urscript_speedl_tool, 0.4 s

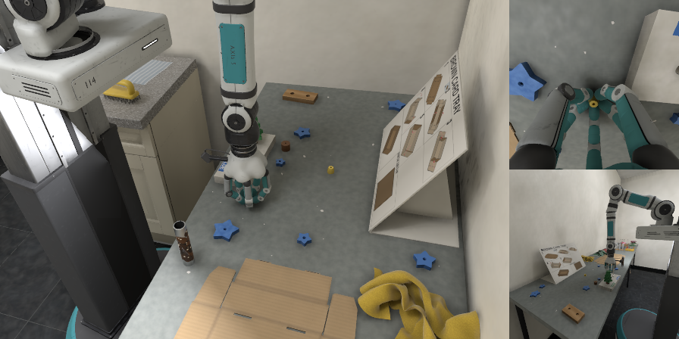R -68 751 799, 0 100 0, 93 1 37, 15, tips 0 -16 145, 15 -5 145, 9 12 145, -9 12 145, -15 -5 146. Base. Camera 1568, -5 64 77, 100 7 0

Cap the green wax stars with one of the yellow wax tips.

speedl(in_tool([0.023, 0.012, -0.160, -0.01, 0.00, 0.06]), a=5)
rq_move(254)
set_thumb([0.000, 0.000, 0.000])
set_index([0.000, 0.000, 0.000])
set_middle([0.000, 0.000, 0.000])
set_ring([0.000, 0.000, 0.000])
set_little([0.000, 0.000, 0.000])
set_base([0.000, 0.000, 0.000])
